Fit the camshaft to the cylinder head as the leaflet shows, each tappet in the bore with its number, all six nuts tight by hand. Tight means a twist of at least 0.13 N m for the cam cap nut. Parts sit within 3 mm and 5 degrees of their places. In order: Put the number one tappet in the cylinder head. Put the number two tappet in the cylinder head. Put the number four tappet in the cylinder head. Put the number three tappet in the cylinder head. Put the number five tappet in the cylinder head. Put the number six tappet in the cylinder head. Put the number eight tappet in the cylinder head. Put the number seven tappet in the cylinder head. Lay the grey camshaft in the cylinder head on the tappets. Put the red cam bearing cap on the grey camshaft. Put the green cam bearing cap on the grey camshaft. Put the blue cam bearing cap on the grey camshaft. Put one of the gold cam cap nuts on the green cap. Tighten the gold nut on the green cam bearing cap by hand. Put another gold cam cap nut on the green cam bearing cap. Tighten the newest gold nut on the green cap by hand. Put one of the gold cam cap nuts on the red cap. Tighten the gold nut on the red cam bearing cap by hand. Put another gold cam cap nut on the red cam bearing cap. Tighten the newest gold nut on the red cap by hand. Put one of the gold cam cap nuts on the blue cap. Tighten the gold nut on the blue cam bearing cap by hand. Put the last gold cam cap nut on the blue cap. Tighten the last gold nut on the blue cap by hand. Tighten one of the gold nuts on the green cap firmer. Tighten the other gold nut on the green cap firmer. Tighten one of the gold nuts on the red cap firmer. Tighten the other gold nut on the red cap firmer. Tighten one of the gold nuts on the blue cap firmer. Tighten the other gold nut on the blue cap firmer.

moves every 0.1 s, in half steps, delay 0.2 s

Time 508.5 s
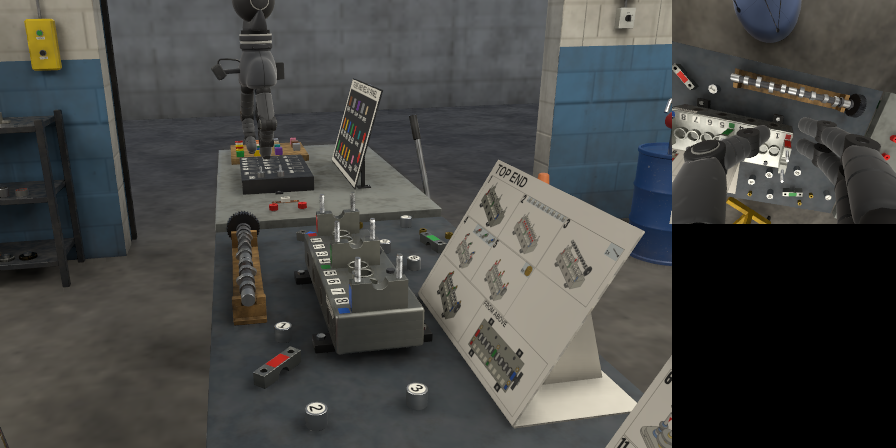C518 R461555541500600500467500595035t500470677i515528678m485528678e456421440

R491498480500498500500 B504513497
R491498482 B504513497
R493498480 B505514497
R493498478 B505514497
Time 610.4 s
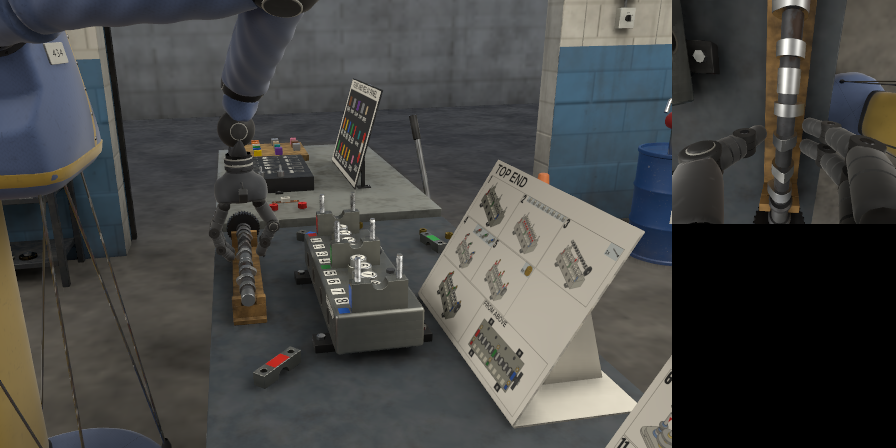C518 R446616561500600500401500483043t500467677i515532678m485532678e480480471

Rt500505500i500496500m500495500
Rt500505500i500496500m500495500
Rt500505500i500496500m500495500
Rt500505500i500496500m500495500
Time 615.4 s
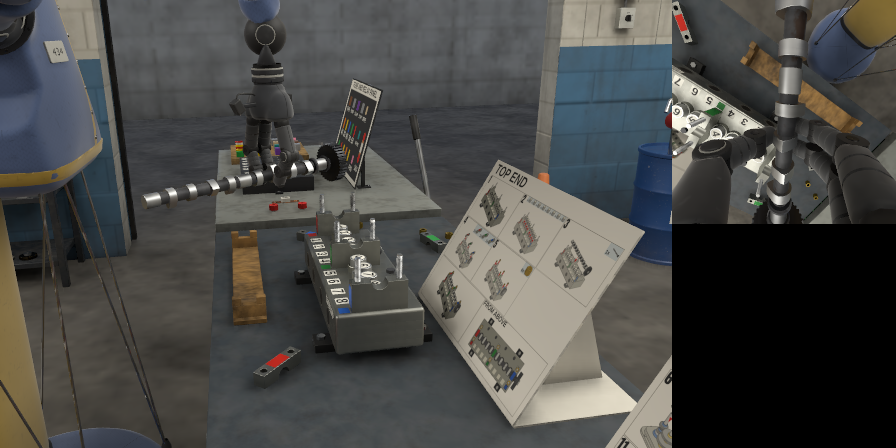C518 R467570539500600500437500578015t500480676i515517678m485517678e458445438

R523482473500540498500e481506471
R523480473500540500500e481506473
R525480473500538500500e481504475
R523480475500538500500e481504475
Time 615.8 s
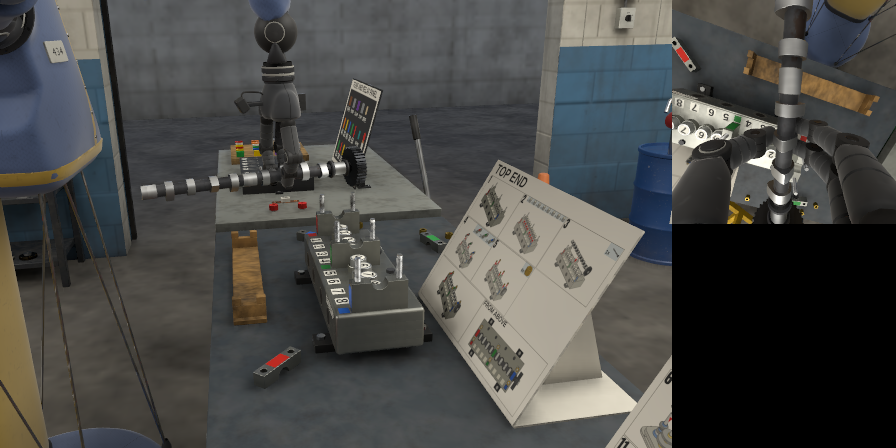C518 R473569533500600500462500593015t500480676i515517678m485517678e454446433

R523482475500540500500e483508476
R523482473500540500500e483506476
R523482473500538500500e483506476
R525480473500538498500e483506478
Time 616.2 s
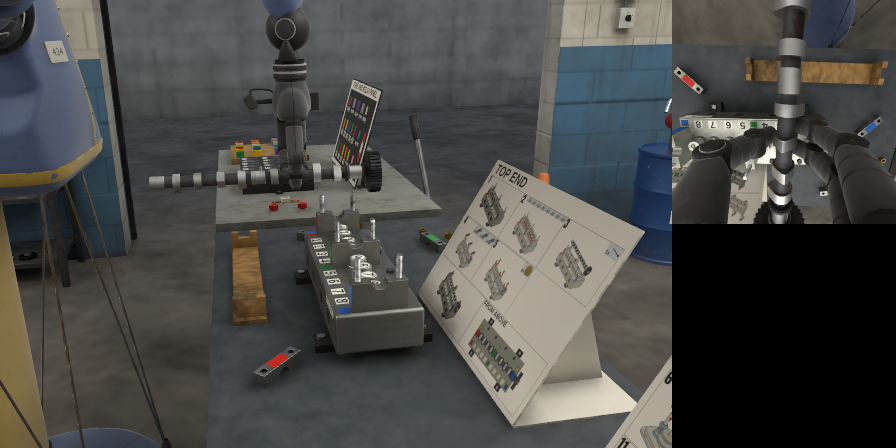C518 R478567527500600500490500600015t500480676i515517678m485517678e451447428

R523480473500538498500e483506480
R523480475500538500500e485504482
R523480475500540500500e488508484
R523482473500540500500e485508480
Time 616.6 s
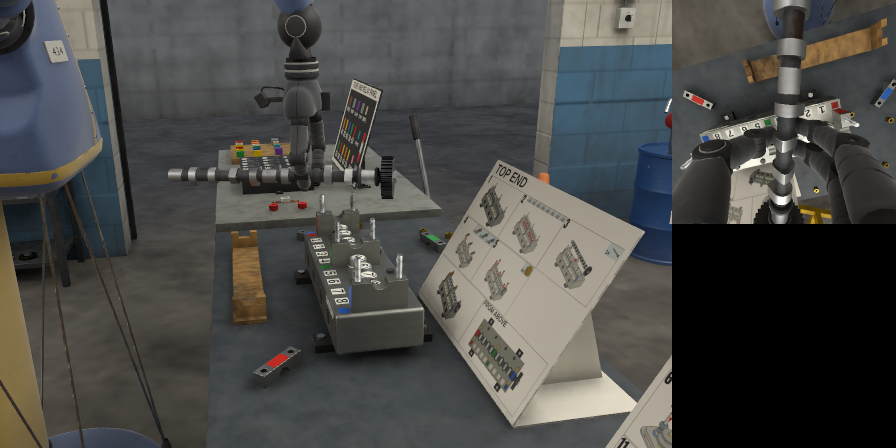C518 R484566521500600500519500598015t500480676i515517678m485517678e448448424

R523482473500538500500e485502482
R523480473500538500500e484480492
R523480475500540498500e484474496
R523480475500540498500e484484490
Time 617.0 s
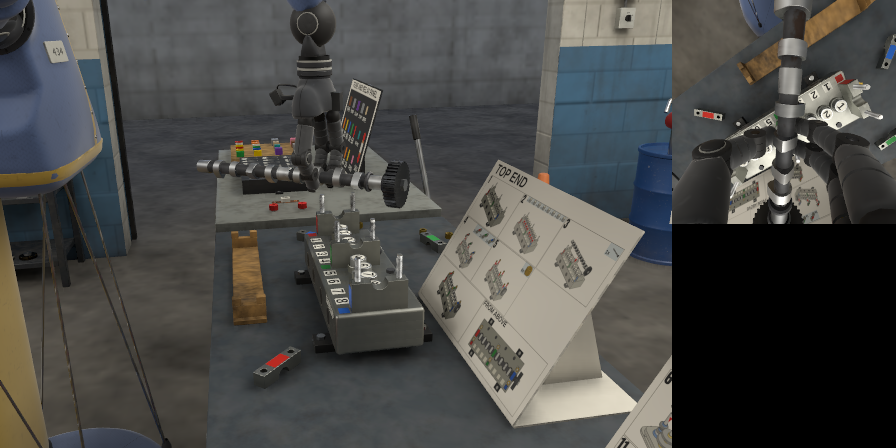C518 R490565515500600500546500589015t500480676i515517678m485517678e446449420

R523480475500538500500e490502488
R525480473500538500500e490508484
R525482473500538498500e490508486
R523482473500540498500e490506486
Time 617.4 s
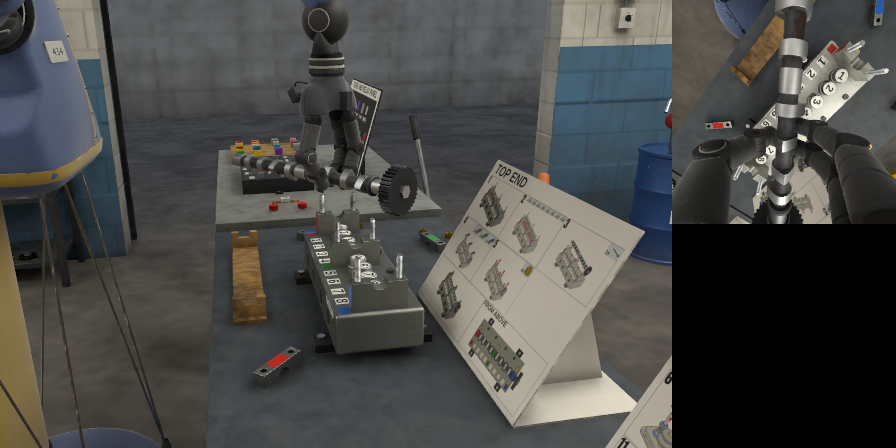C518 R495564509500600500570500572015t500480676i515517678m485517678e443446419

R523482475500540500500e492508486
R523488475500538500500e496510490
R523498475500538500500e498514492
R519514477500534498500e500520492
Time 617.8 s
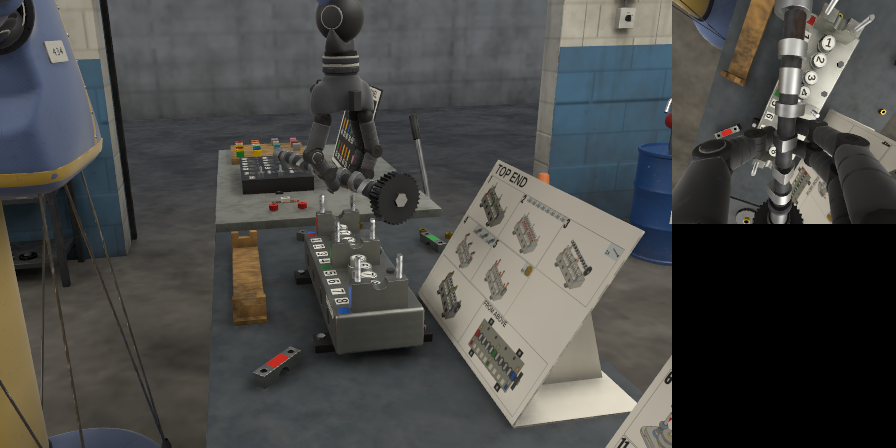C518 R501563503500600500587500549015t500480676i515517678m485517678e442447416

R517528479500528498500e504526494
R512536486500520498500e508530498
R508538492500514498500e508528498
R502540498500510498500e510526502
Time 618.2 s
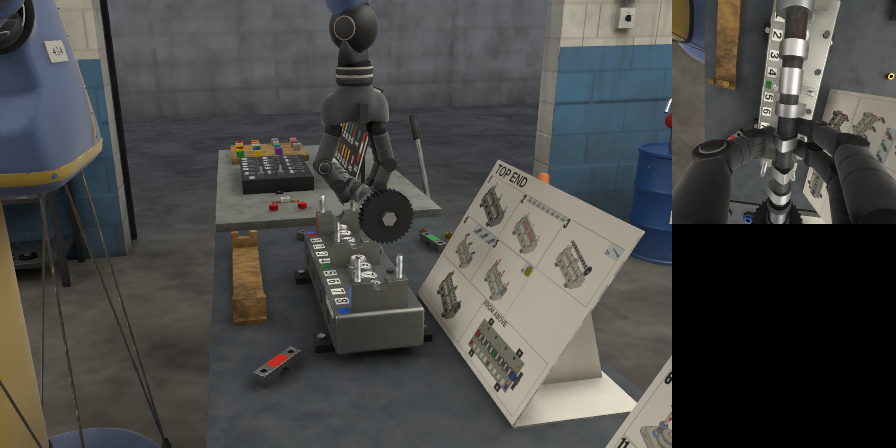C518 R506569497500600500597500525015t500480675i515517678m485517678e442451415

R500538498e510528502
R498532500502502500500e506538494
R498520500e504536494
R498504500e502518498
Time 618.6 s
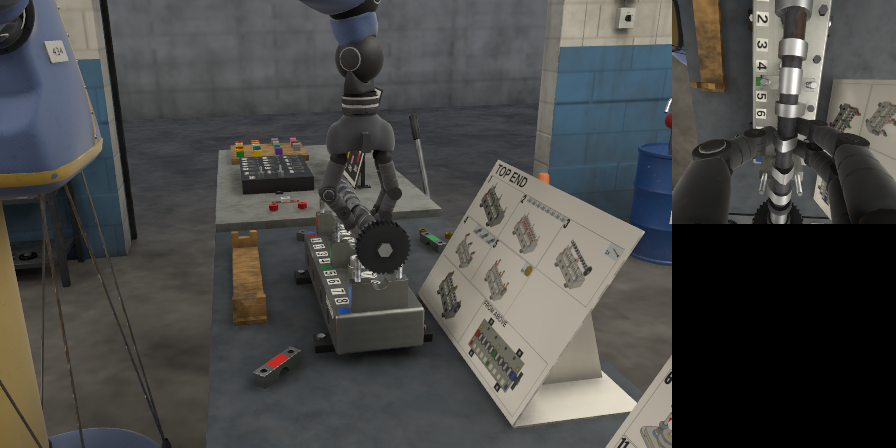C518 R508580496500600499598500517015t500480675i515517678m485517678e444457416

R496492502500500498500e498506496
hold
R496484504
hold
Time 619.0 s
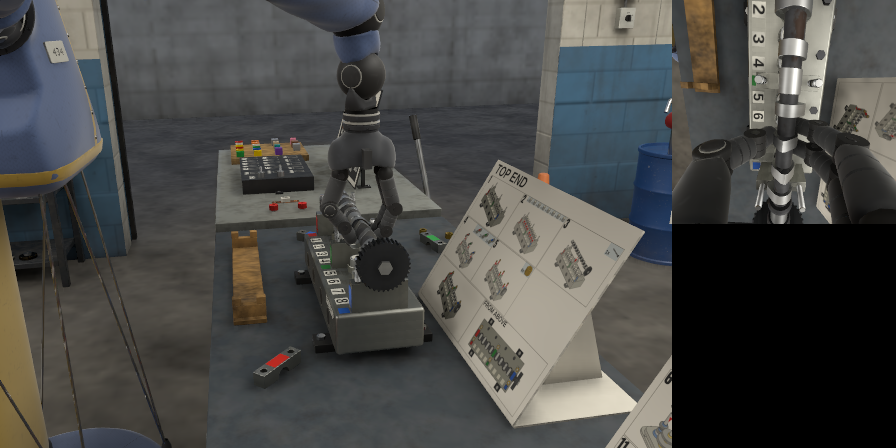C518 R508585495500600500599500517015t500480675i515517678m485517678e445461415

hold
R498488502
R496492502
R496496502
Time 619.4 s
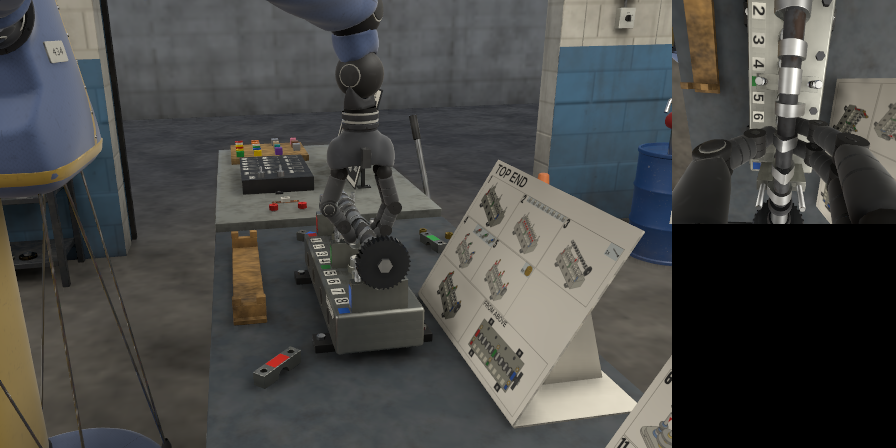C518 R508585496500600500599500517015t500480675i515517678m485517678e445461415

R496498500500498500500
R496498500e502504502
R496498502e502502502
R498496504e502508500
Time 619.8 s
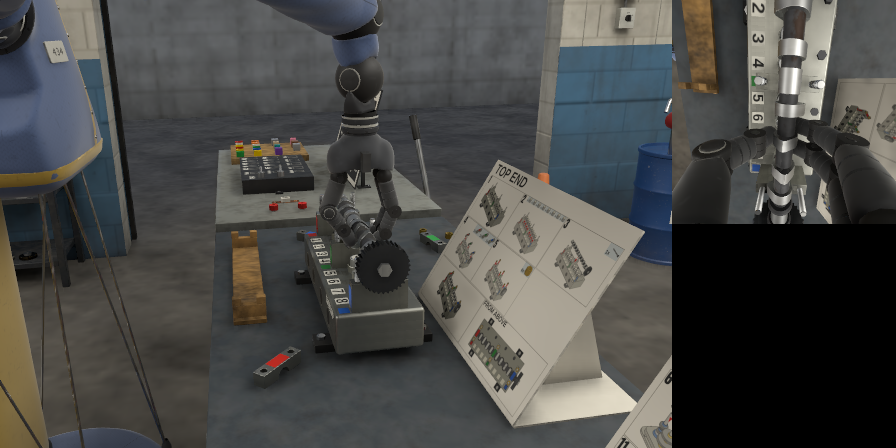C518 R508587496500600500598500517015t500480675i515517678m485517678e445462415

R498496502e500508498
R496498500e500510498
R496498502e502504502
R498496502e502504502
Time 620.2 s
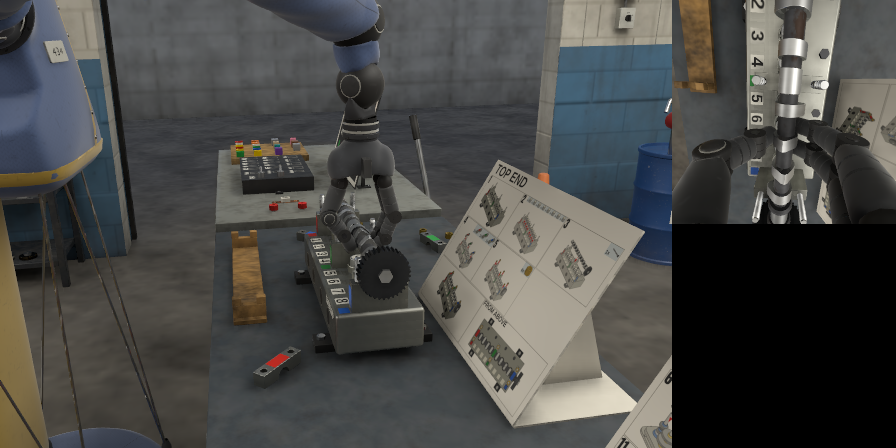C518 R508589496500600500598500518015t500480675i515517678m485517678e446463415

R498496504e502504502
R496498502e500508498
R496498502e500508498
R498496500e500508498
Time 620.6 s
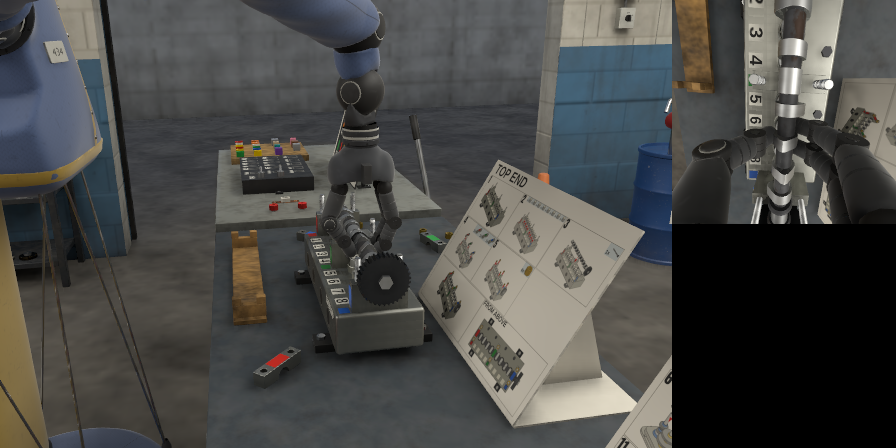C518 R508592496500600500598500518015t500480675i515517678m485517678e446464416

R498496500e502506502
R498498502e500506498
R496498502e502506502
R496498502e502504502
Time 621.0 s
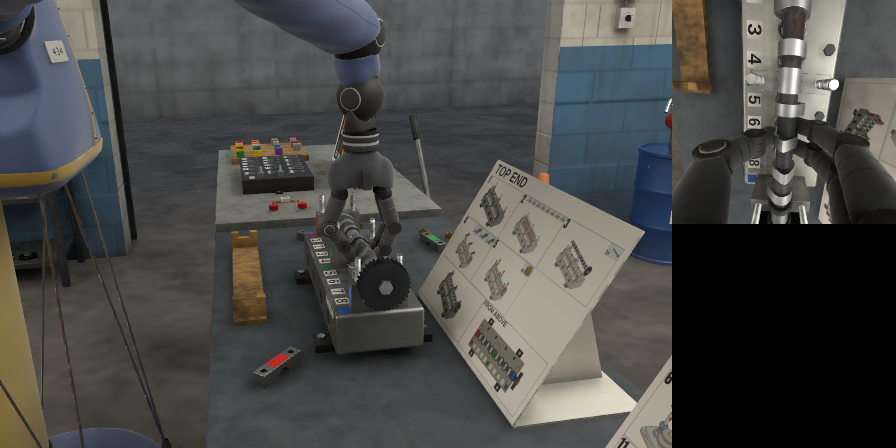C518 R508594495500600500598500518015t500480675i515517678m485517678e447465416

R496500502e500508498
R496502502e502512500
Re502510500
hold
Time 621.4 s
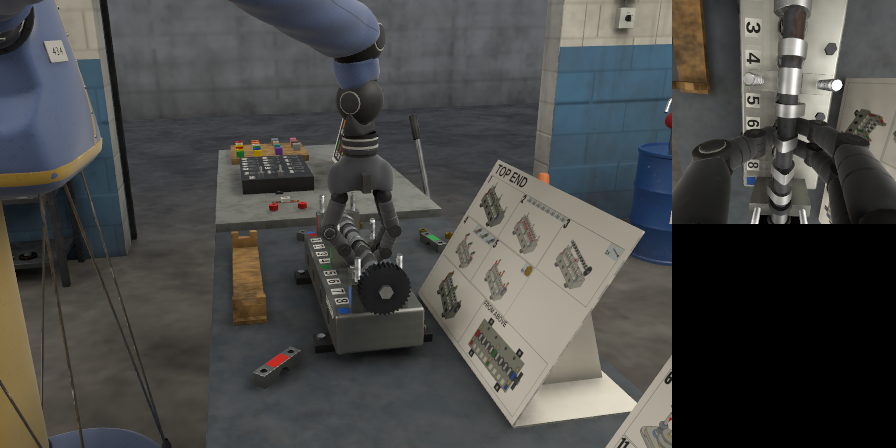C518 R508595496500600500598500518014t500480675i515517677m485517677e447466416

hold
hold
hold
R498486502500500500500
hold
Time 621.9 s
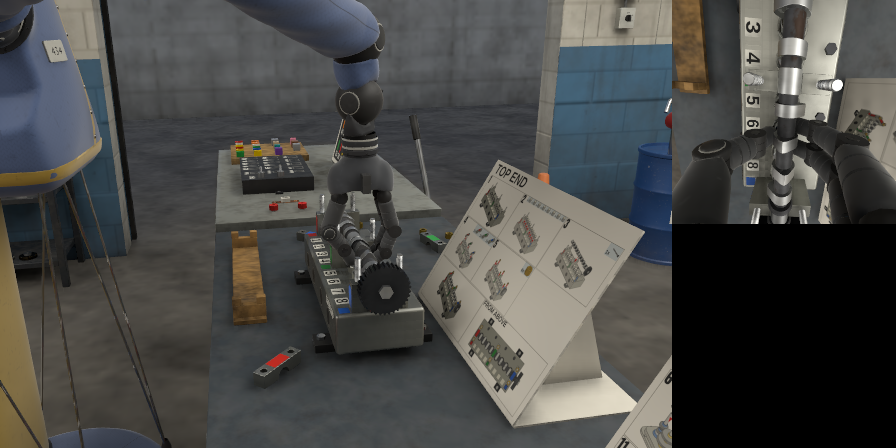C518 R508595496500600500598500518014t500480675i515517677m485516677e447466416

hold
hold
R496486502
hold
